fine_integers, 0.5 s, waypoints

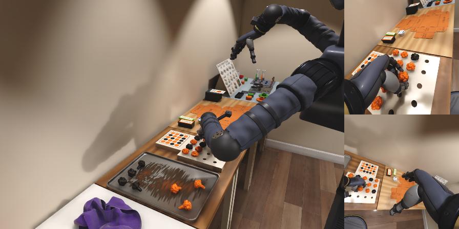R 440 35 476, 0 0 -100, 100 0 0, 96, tips 15 -12 123, 21 106 124, 4 106 125, -13 107 122, -28 104 102. L 469 170 72, -14 -31 -94, -91 42 0, 21, tips 15 -21 124, 15 -69 125, 7 -45 62, -10 -42 56, -22 -42 51. Base. Camera -187 1017 673, 69 -60 -40, -66 -75 1
43988,3451,47607,-22211,-22212,10,9600,1495,-1204,12306,2111,10565,12424,395,10633,12532,-1255,10668,12163,-2815,10436,10223,46929,17026,7198,15252,-23889,2773,2051,1522,-2140,12410,1546,-6872,12511,676,-4510,6238,-1006,-4236,5608,-2194,-4177,5099,0,0,0

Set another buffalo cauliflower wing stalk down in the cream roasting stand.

43971,3432,47616,-22214,-22212,6,9600,1492,-1200,12307,2112,10562,12425,393,10631,12533,-1256,10666,12164,-2816,10434,10224,46917,16973,5252,15259,-23897,2765,530,1578,-3004,12272,1638,-6062,12335,676,-4512,6229,-1055,-4182,5654,-2130,-4093,5150,-19,2,0
